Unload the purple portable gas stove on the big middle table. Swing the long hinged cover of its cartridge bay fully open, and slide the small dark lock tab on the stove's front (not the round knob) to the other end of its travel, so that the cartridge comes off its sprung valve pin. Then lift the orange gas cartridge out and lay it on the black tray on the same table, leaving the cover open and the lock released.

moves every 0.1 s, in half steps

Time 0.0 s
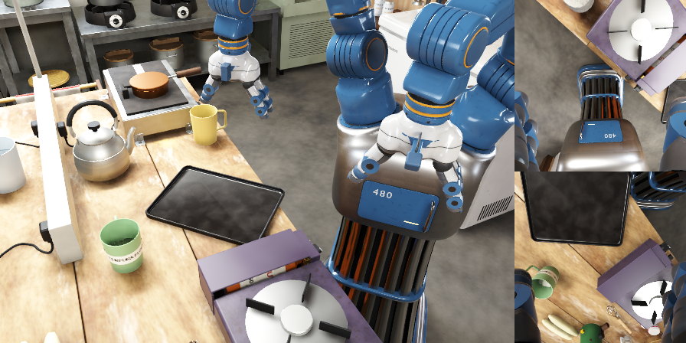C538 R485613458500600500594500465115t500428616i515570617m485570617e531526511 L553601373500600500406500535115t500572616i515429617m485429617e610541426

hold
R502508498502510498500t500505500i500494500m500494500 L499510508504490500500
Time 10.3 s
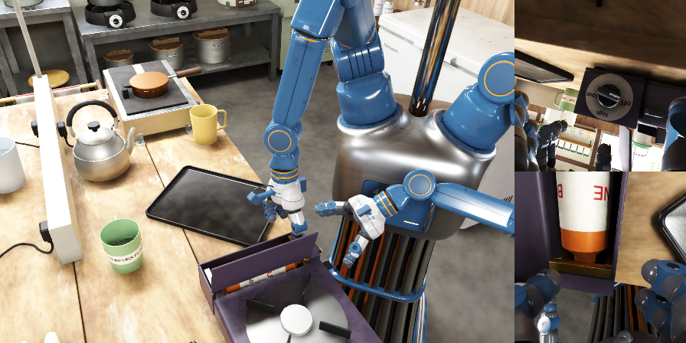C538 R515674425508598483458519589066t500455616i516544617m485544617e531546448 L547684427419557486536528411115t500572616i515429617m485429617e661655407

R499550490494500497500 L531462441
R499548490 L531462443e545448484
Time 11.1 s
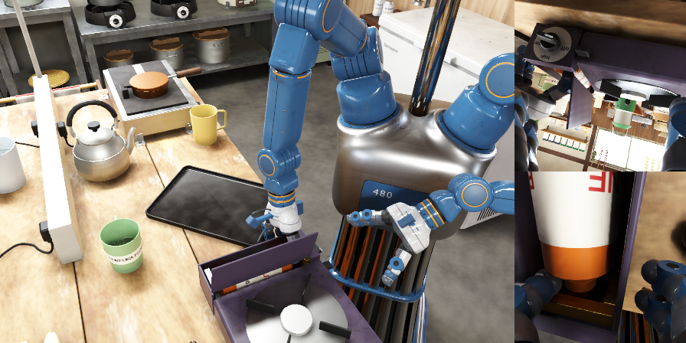C538 R515688422510597480458523588067t500455616i516544617m485544617e520559443 L560668402419557486536528411115t500572616i515429617m485429617e680632402

R492514499 L531460443
R492512501502502502500 L530464449
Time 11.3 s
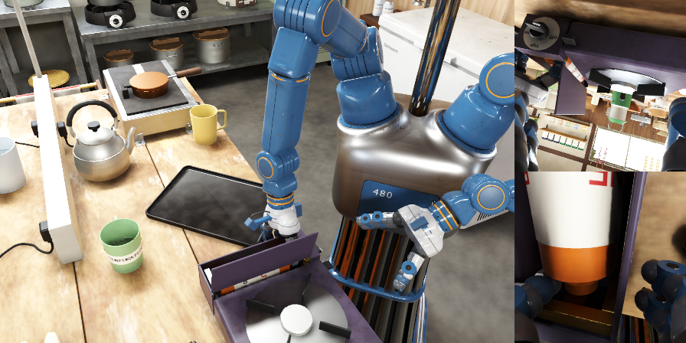C538 R514689422510597480459523588067t500454616i516544617m485544617e519560442 L564664396419557486536528411115t500572615i515429617m485429617e683623401

R488508501504502502500t500501499 L517478468
R486506499504500502500 L505492490
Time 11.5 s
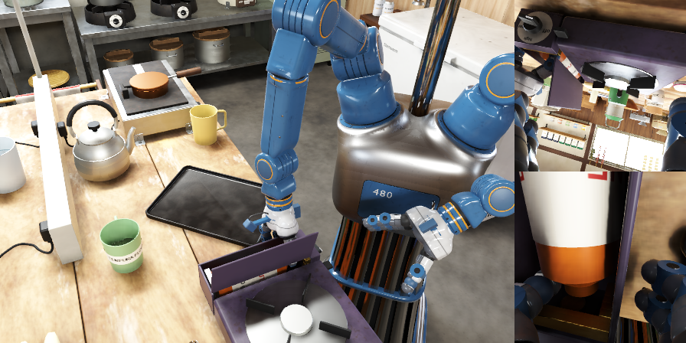C538 R513690422509598481459521589067t500454616i516544617m485544617e519561442 L565662393419557486535528411115t500572615i515429617m485429617e685617401

R488506503506500503500
R496506504510500505500t500501500
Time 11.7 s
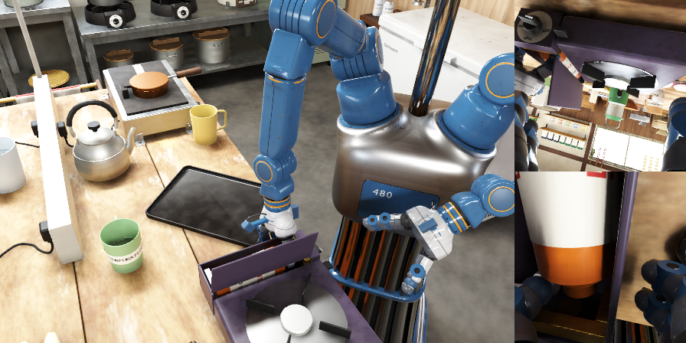C538 R512690422508598483458519589068t500453615i516544617m485544617e518561442 L565662393419557486535528411115t500572616i515429617m485429617e685617401

R503508508512502505500e519504484
R507512507515502507500e536508473
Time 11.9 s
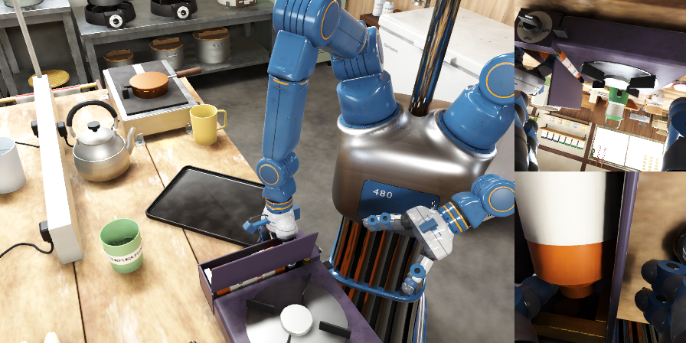C538 R512691423506599488458514590068t500453615i516544617m485544617e519561441 L565662393419557486535528411115t500572616i515429617m485429617e685617401

R506516505515502507500t500503501e547514464
R504516504510500505500t500504501e549518462
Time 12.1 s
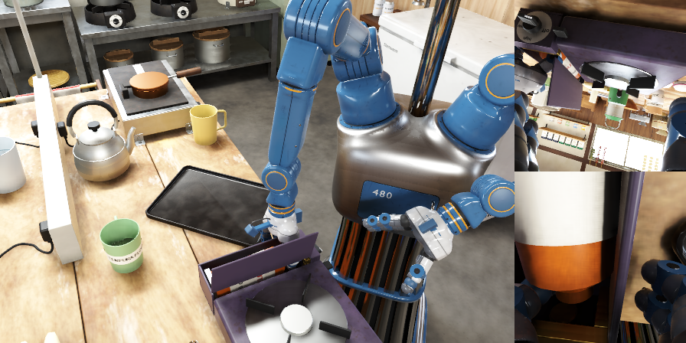C538 R513693423504600492458508590068t500453616i516544617m485544617e524563438 L565662393419557486536528411115t500572616i515429617m485429617e685617401

R502514502506500503500e534516473
R500514504504500504500t500504500e511512487 L500500500
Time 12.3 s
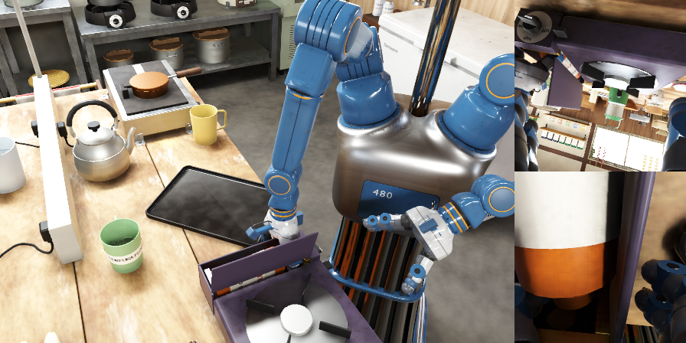C538 R513695423502600494458506591067t500454616i516544617m485544617e528565434 L565662393419557486536528411115t500572616i515429617m485429617e685617401

R499512508504500502500t500504500e501510494
R497506510e500506496
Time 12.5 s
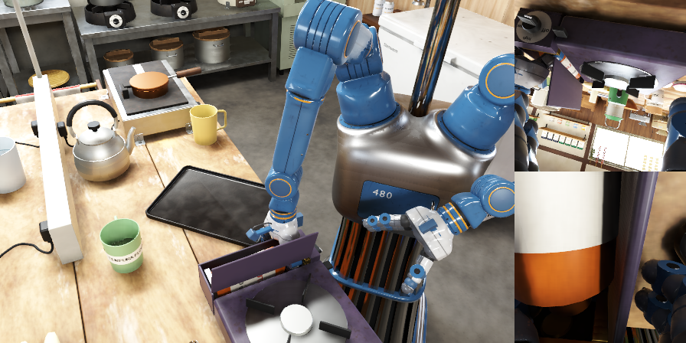C538 R513696423502600496458505591067t500454616i516544617m485544617e528566434 L565662393419557486536528411115t500572616i515429617m485429617e685617400

R495500512502500502500e506500497
R493496513504500502500e508496497
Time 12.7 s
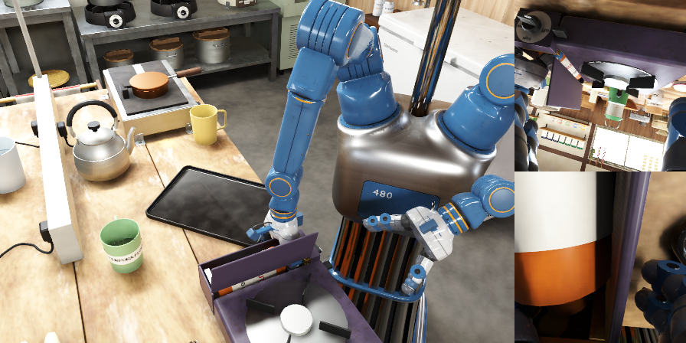C538 R513695424502600496457504590068t500453616i516544617m485544617e528566433 L565662393419557486535528411115t500572615i515429617m485429617e685617400

R493490513t500506499e498492504
R493486511498502500500e489486513
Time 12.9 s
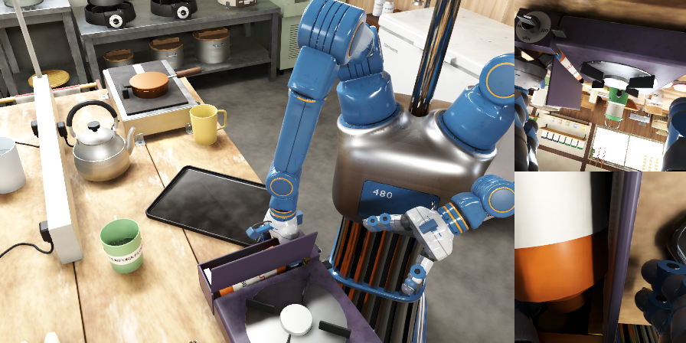C538 R513695425502600497457503590069t500453616i516544617m485544617e529565433 L565662393419557486535528411115t500572615i515429617m485429617e685617400

R493484509t500507499e489484515
R495480508496502498500t500507499e495482514
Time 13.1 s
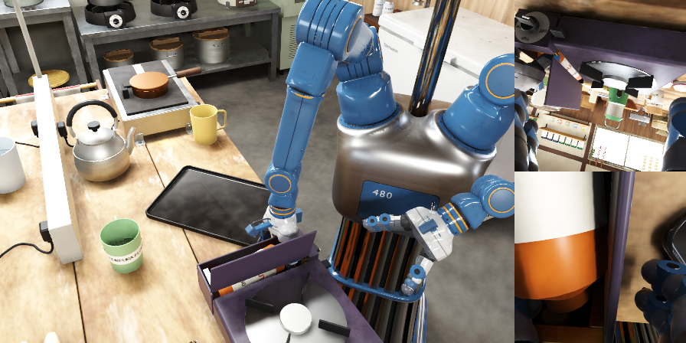C538 R512693425502600496458504591068t500453616i516544617m485544617e528564434 L565662393419557486536528411115t500572615i515429617m485429617e685617400

R497476508498502498500t500507499e503478512
R497474508t500507499e513480507
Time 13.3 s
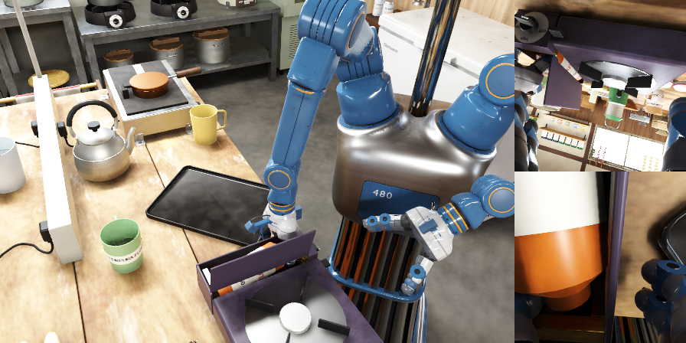C538 R512691425502600496458505591068t500454616i516544617m485544617e529562435 L565662393419557486536528411115t500572615i515429617m485429617e685617400

R499472506502502502500t500508499e528480500
R499472506504504502500e544486494
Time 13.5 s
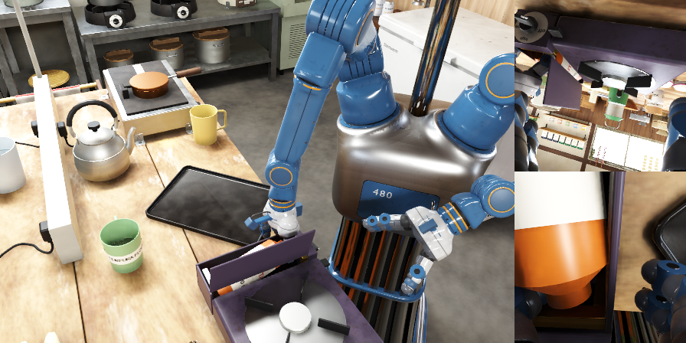C538 R512688426501600497459503591067t500454616i516544617m485544617e533560435 L565662393419557486535528411115t500572615i515429617m485429617e685617400

R499474506506504503500e555492487
R499474506508502505500e563496485
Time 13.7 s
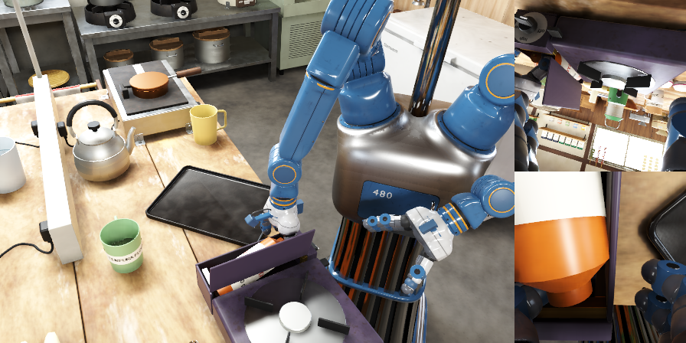C538 R512686426500600500460500592066t500455616i516544617m485544617e539560433 L565662393419557486536528411115t500572615i515429617m485429617e685617400

R498472504510502505500t500507500e567500484
R498472504512504505500e569506486
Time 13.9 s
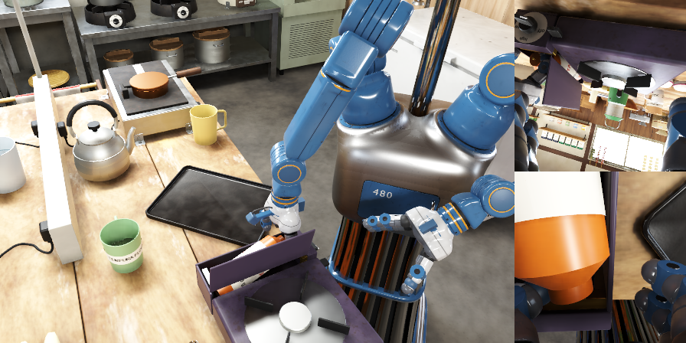C538 R512683426498600505461495592066t500455616i516544617m485544617e547560431 L565662393419557486536528411115t500572615i515429617m485429617e685617401

R498474504515504507500e571512486
R496474504517504509500
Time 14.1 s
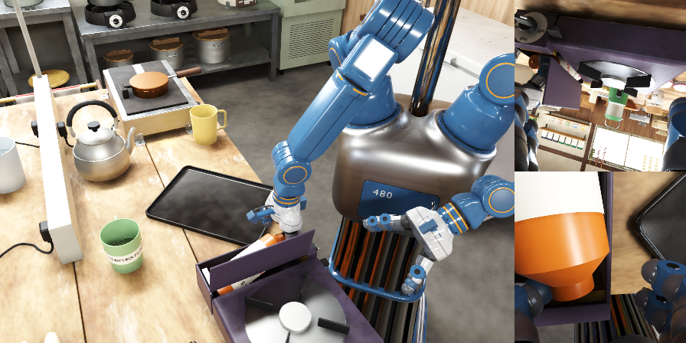C538 R512681425495599511462488592066t500455616i516544617m485544617e555562429 L565662393419557486536528411115t500572615i515429617m485429617e685617401

R496474504517504509500
R496476504517504509500
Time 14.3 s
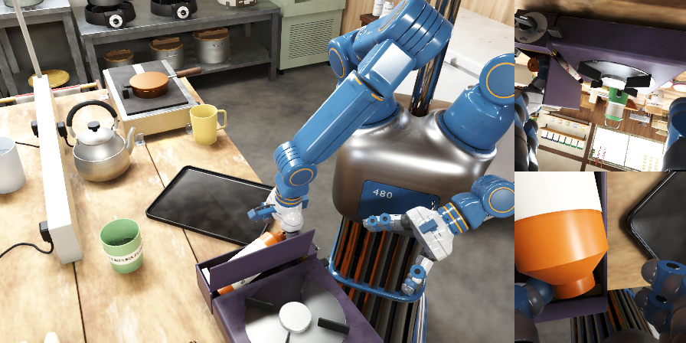C538 R512678425492598517464481591066t500456616i516544617m485544617e562564428 L565662393419557486536528411115t500572615i515429617m485429617e685617401

R498484504510504505500t500506499
hold
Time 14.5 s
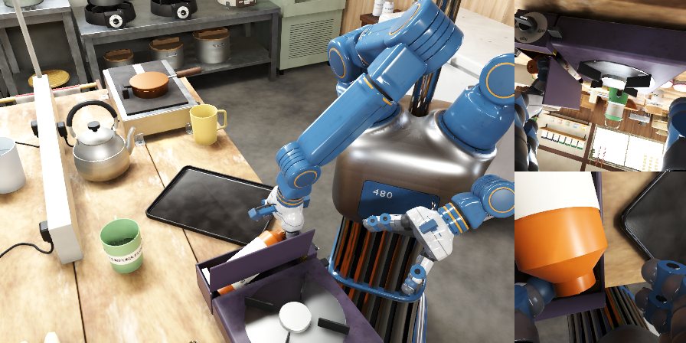C538 R512677425491597520465478591065t500456616i516544617m485544617e567566427 L565662393419557486536528411115t500572615i515429617m485429617e685617401

hold
R497498506500500500500t500505499
hold
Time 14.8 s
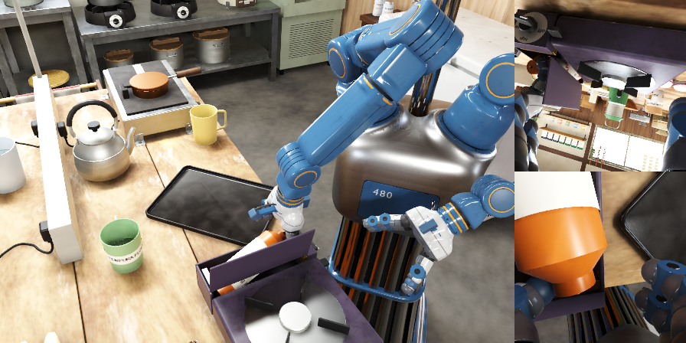C538 R512677425491597521465477591065t500456616i516544617m485544617e567566427 L565662393419557486536528411115t500572615i515429617m485429617e685617401

Rt500505499
Rt500505499
L500500504
R498496504t500505500
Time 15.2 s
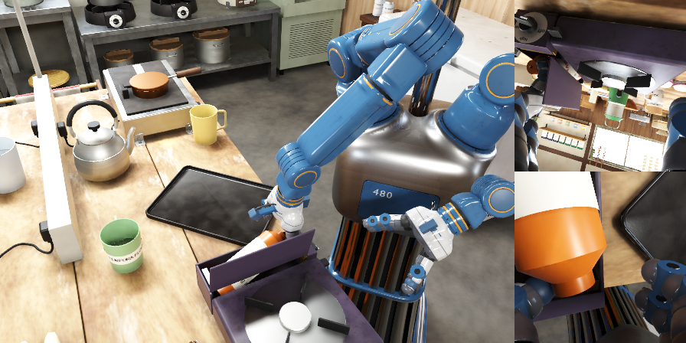C538 R512677426491597521465477591066t500455616i516544617m485544617e567566427 L565662393419557486535528411115t500572615i515429617m485429617e685617401

hold
R498498504t500504500 L498498502
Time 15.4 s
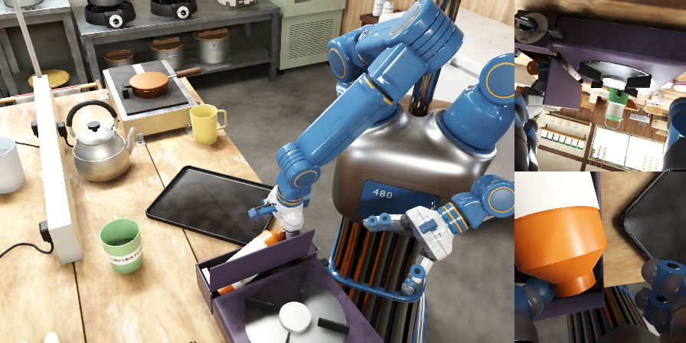C538 R512677425491597521465477591065t500456616i516544617m485544617e567566427 L565662393419557486536528411115t500572615i515429617m485429617e685617401

hold
Ri499488501
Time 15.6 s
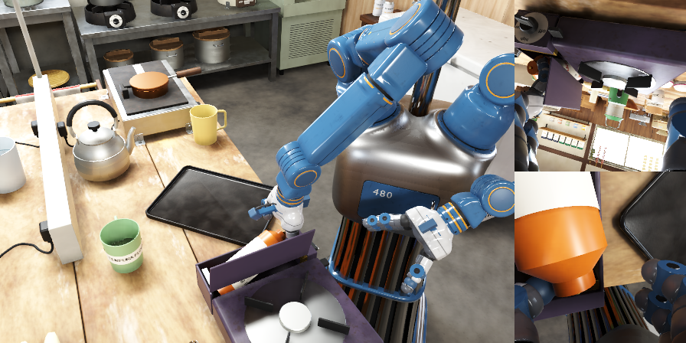C538 R512677425491597520465477591065t500456616i516544617m485544617e567566427 L565662394419557486536528411115t500572615i515429617m485429617e685617401

Ri499492503
Ri500492503
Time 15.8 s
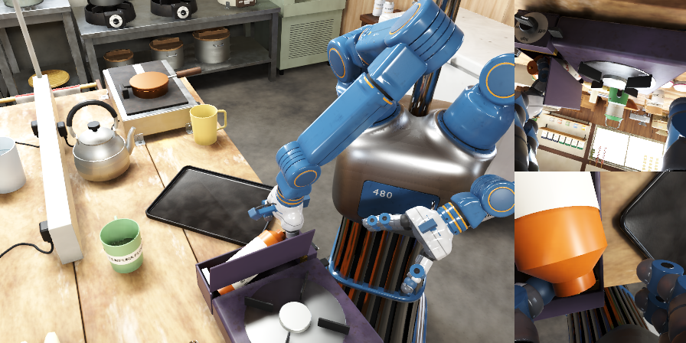C538 R512677426491597520465478591063t500456616i515538618m485544617e567566427 L565662393419557486536528411115t500572615i515429617m485429617e685617401

Ri500492502
Ri500487499
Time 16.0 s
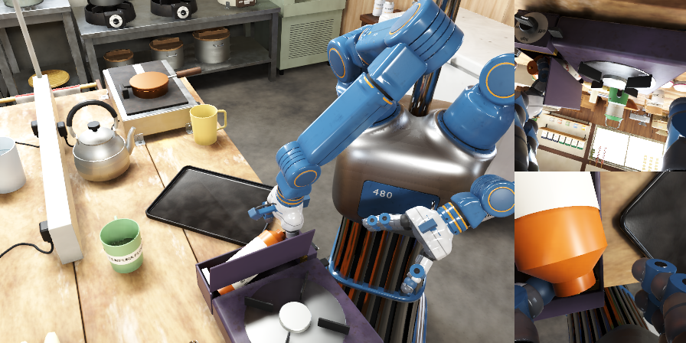C538 R512677426491597520465478591061t500456616i515536620m485544617e567566427 L565662393419557486536528411115t500572615i515429617m485429617e685617401

Ri500486497
Ri500485496
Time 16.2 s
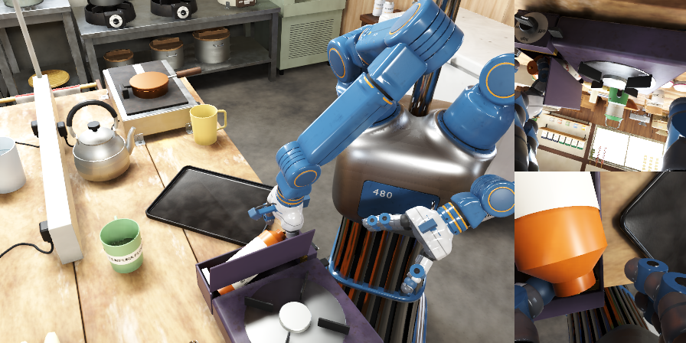C538 R512677426491597520465478591057t500456616i515528619m485544617e567566427 L565662393419557486536528411115t500572615i515429617m485429617e685617401

Ri500486496
Ri500487496
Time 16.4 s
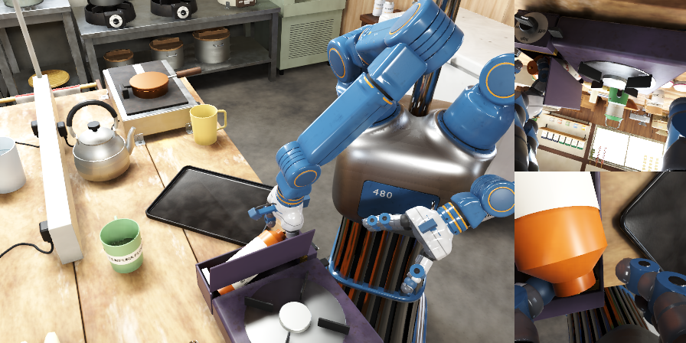C538 R512677426491597520465478591054t500456616i515520617m485544617e567566427 L565662393419557486536528411115t500572615i515429617m485429617e685617401

Ri500488496
Ri500488495
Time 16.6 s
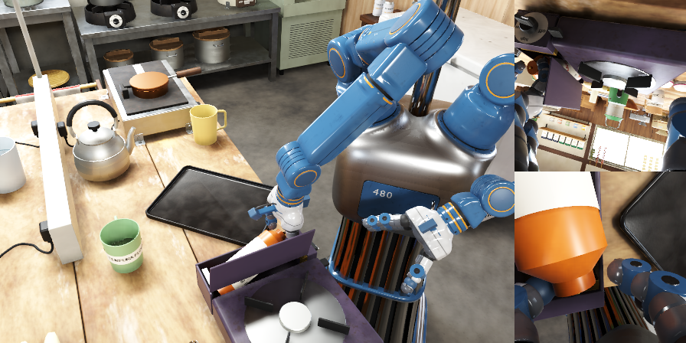C538 R512677426491597520465478591050t500456616i515513615m485544617e567566427 L565662393419557486536528411115t500572615i515429617m485429617e685617401

Ri500488494
Ri500488493
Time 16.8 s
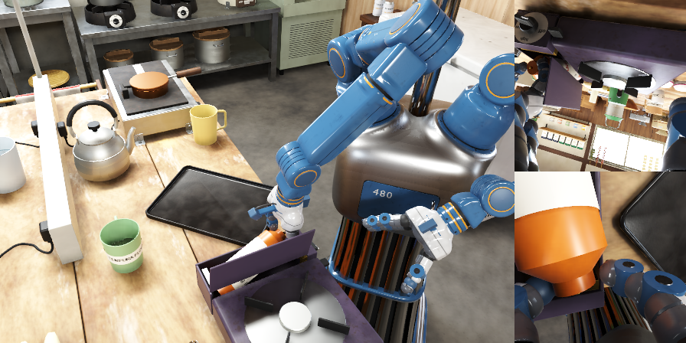C538 R512677426491597520465478591047t500456616i515507612m485544617e567566427 L565662393419557486536528411115t500572615i515429617m485429617e685617401

Ri500489493
Ri500489492
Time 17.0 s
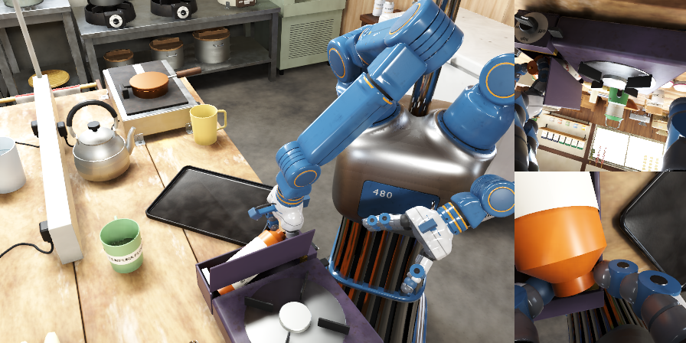C538 R512677426491597520465478591046t500455616i515504611m485544617e567566427 L565662394419557486536528411115t500572615i515429617m485429617e685617401

Ri500489491
Ri500490492
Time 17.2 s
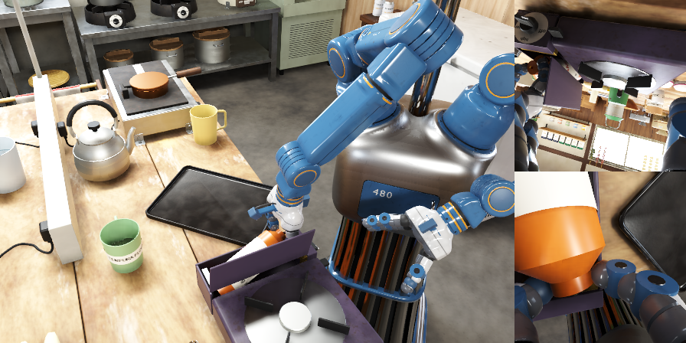C538 R512677426491597521465478591046t500454616i516502610m485544617e567566427 L565662394419557486536528411115t500572615i515429617m485429617e685617401

R500494502
R500486502502498498500i499492493
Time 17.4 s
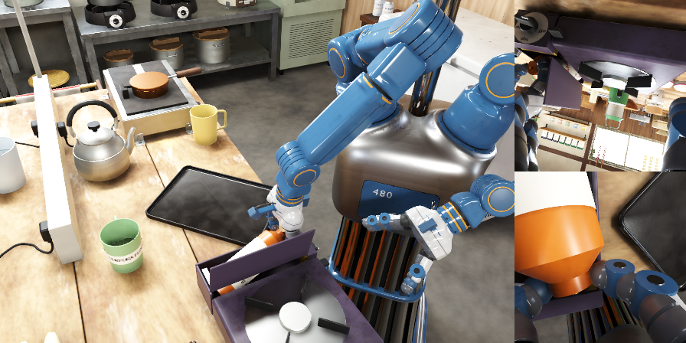C538 R512677426491597521465477591046t500454616i516501610m485544617e567566427 L565662394419557486536528411115t500572615i515429617m485429617e685617401

R502480500501498494500t500506499
R502478502501498494500
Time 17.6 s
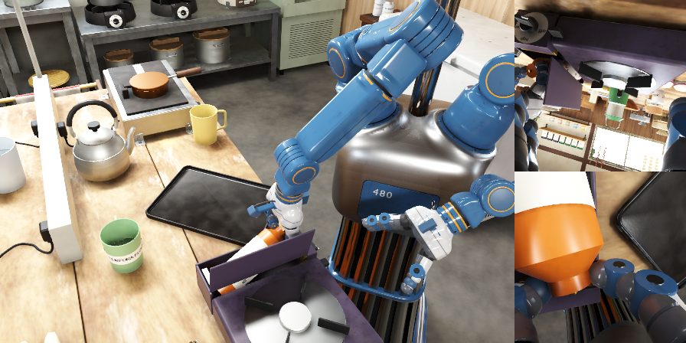C538 R512675426493597521464477591046t500454616i516501609m485544617e567565428 L565662394419557486536528411115t500572615i515429617m485429617e685617401

R504476504503496492500
R509472507505496490500
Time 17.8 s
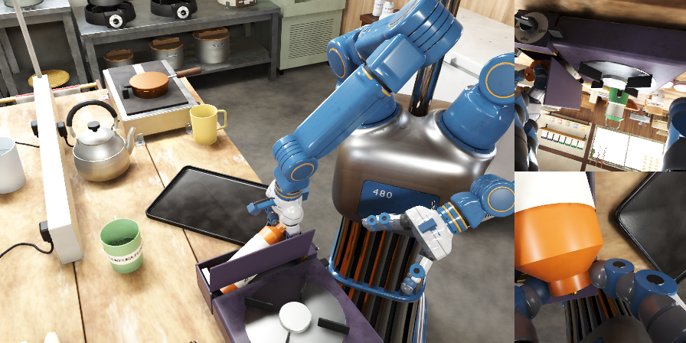C538 R512672426495597522462477590046t500454616i516501609m485544617e566563429 L565662394419557486536528411115t500572615i515429617m485429617e685617401

R515472511505498490500
R525478514505498490500
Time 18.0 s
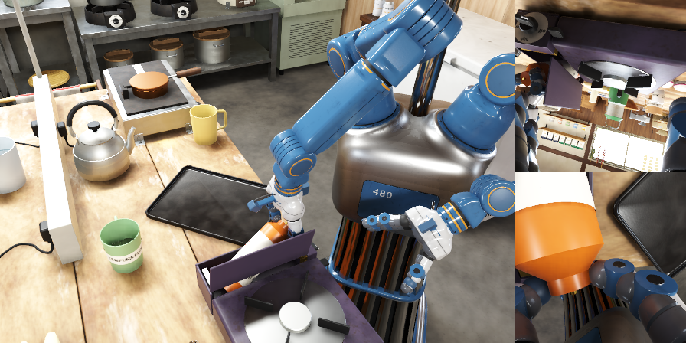C538 R514669428499597525461477589046t500454616i516501609m485544617e566561430 L565662394419557486536528411115t500572615i515429617m485429617e685617401

R531484515503500492500
R532488517
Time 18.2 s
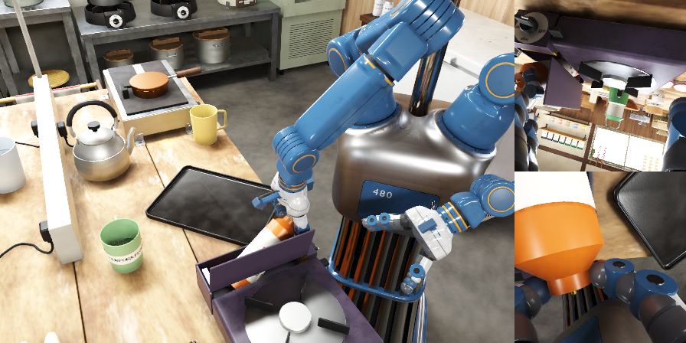C538 R517668429502597526460477589046t500454616i517501609m485544617e567559431 L565662394419557486536528411115t500572615i515429617m485429617e685617401

R534492519500500498500
R534494519
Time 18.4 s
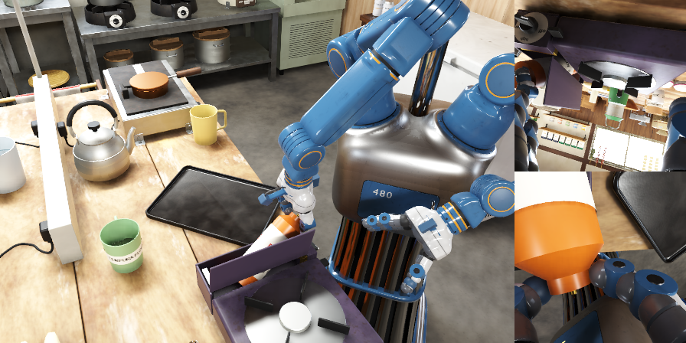C538 R521667431503596526459477589046t500454616i517501609m485544617e570558433 L565662394419557486536528411115t500572615i515429617m485429617e685617401

R530498518
R523504512
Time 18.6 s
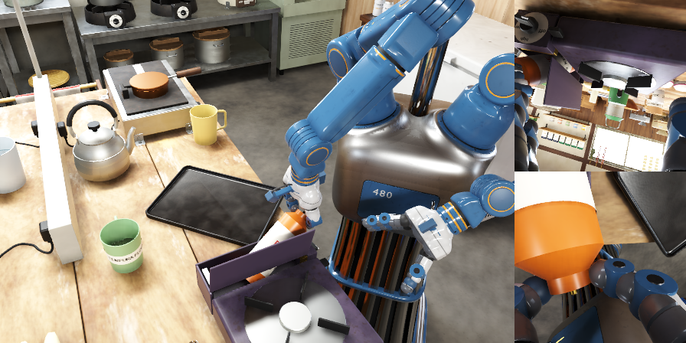C538 R524667433503597526459477589046t500454616i517501609m485544617e571556434 L565662394419557486535528411115t500572615i515429617m485429617e685617401

R515508507
R506510503
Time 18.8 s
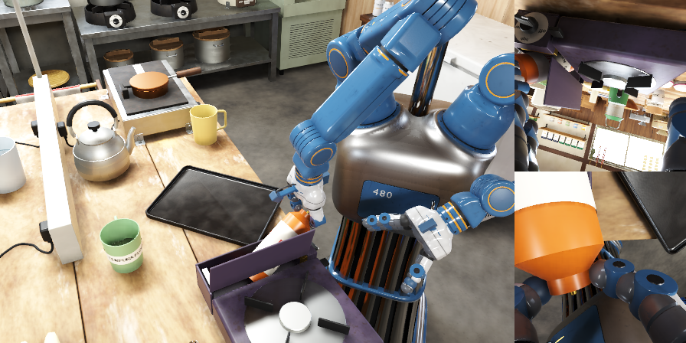C538 R526668434503597526459477588046t500454616i516501609m485544617e572556434 L565662394419557486536528411115t500572615i515429617m485429617e685617401

R502508502
hold
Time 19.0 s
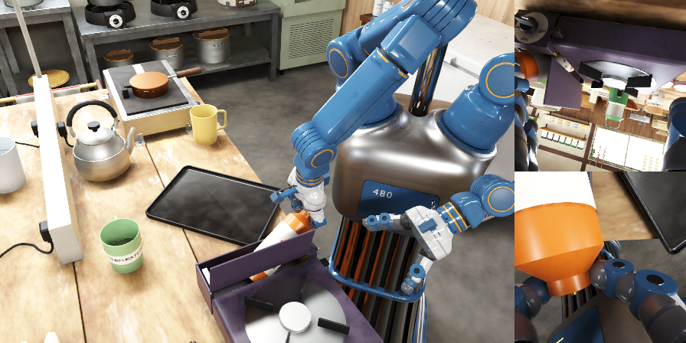C538 R526669434503596526459477588045t500454616i516500609m485544617e572557434 L565662394419557486536528411115t500572615i515429617m485429617e685617401

R502500502
hold
hold
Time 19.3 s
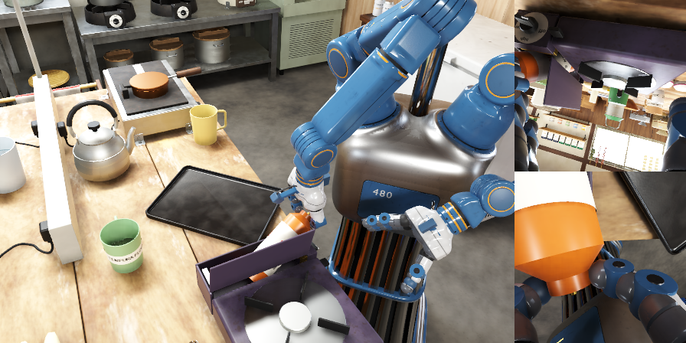C538 R526669434503597526459477589045t500454615i517500609m485544617e572557434 L565662394419557486536528411115t500572615i515429617m485429617e685617401

R502502500498500498500t500503500i499496497
R502502498t500499500i500499500
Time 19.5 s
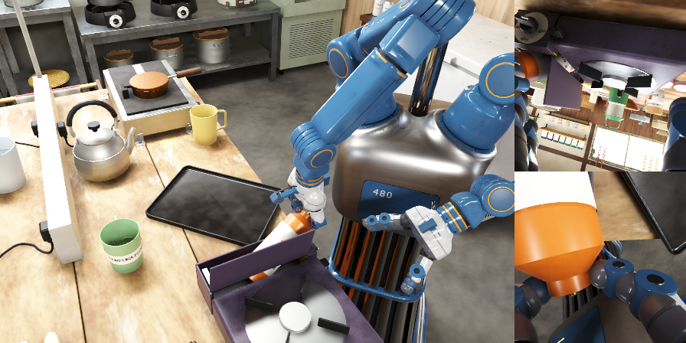C538 R526669434503597525460478589046t500454616i517500609m485544617e571556434 L565662394419557486536528411115t500572615i515429617m485429617e685617401

R502502498496500498500i500501500m500501500
R502504498496500498500t500498500i500502500m500502500
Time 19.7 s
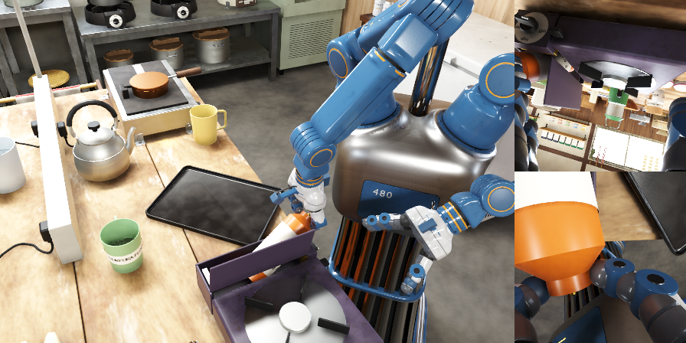C538 R526669433504597524460480589047t500452615i517501609m485544617e571556434 L565662394419557486536528411115t500572615i515429617m485429617e685617401

R502504498496500498500t500498500i500503500m500503500
R502502498494500495500t500497500i500503500m500504500
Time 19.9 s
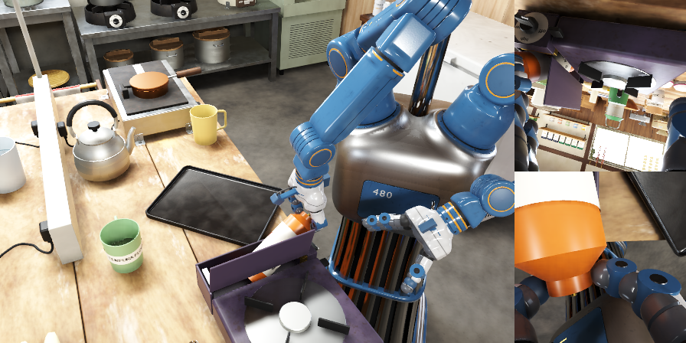C538 R527670433505597522459482590050t500451616i517503609m485545617e570556434 L565662394419557486536528411115t500572615i515429617m485429617e685617401

R499496492491496485500t500492500i499519505m500509500
R497490486486490475500t500490500i499526507m500510500
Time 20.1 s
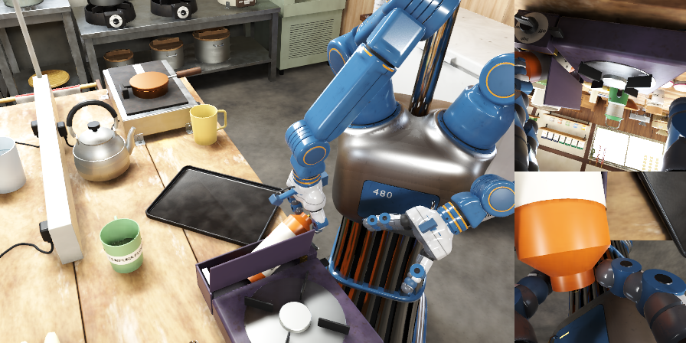C538 R527669432511598518456488589059t500448616i517509611m485549617e565554435 L565662394419557486535528411115t500572615i515429617m485429617e685617401

R495488484483488469500t500494500i499533507m500507500
R495488484483490469500t500498500i499531505m500502500
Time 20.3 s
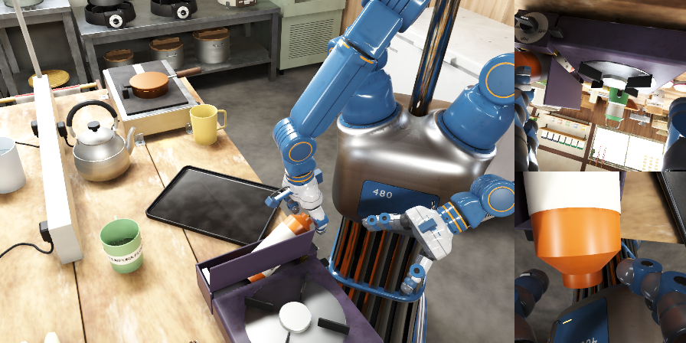C538 R526668430522597513452499588074t500443616i516527616m485554617e556551436 L565662394419557486536528411115t500572615i515429617m485429617e685617401

R490494483483492471500t500502500i499524503m500498500
R488502483482496475500t500504500i499518501m500497500e430506508
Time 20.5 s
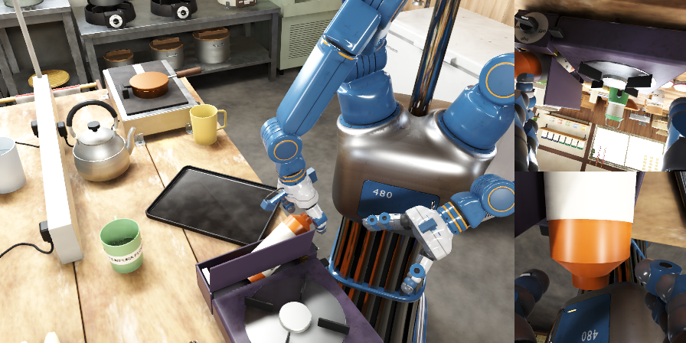C538 R525668428532595507450510586080t500444616i515541618m485553617e548550438 L565662394419557486536528411115t500572615i515429617m485429617e685617401

R481512486483502483500t500505500m500496500
R477518486485508489500
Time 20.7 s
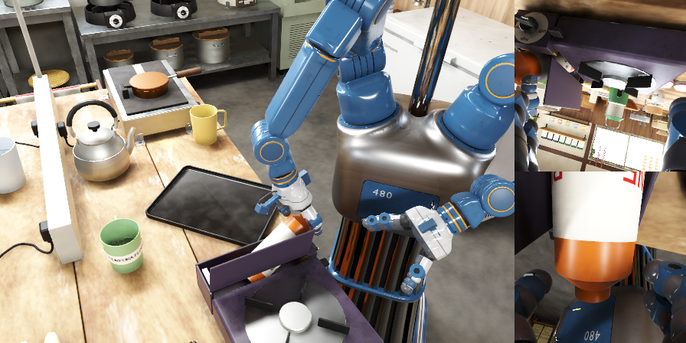C538 R523670427537593501452518586079t500447616i515547618m485551617e541552438 L565662394419557486536528411115t500572615i515429617m485429617e685617401

R477522486487508493500
R479522488492506495500
